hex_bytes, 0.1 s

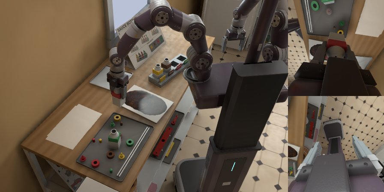R 516 903 1375, 0 100 0, 99 0 12, 94. L -123 937 1024, -2 100 -1, -86 -1 51, 53. Base. Camera 1165, 0 68 73, 100 0 0

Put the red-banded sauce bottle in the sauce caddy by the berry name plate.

8008008008008008000006A57FF7CD80280082F895800800800
